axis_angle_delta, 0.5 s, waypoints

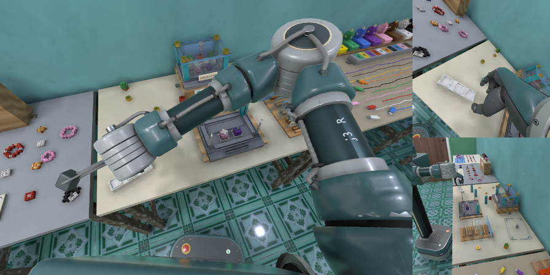R 323 212 105, 0 0 -100, 81 59 0, 32, tips 15 15 125, 16 79 126, 6 44 74, -10 40 66, -21 39 60. Base. Head 3 57. Camera 123 4 544, 55 3 -84, 6 -100 0

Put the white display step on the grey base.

position: -1.4 3.6 -3.9; rotation: 0.20 -0.11 0.97 1.9; gripper: 3.1; thumb: 0.0 0.0 0.0; index: 0.0 0.0 0.0; middle: 0.0 0.0 0.0; ring: 0.0 0.0 -0.1; little: -0.1 0.0 0.0
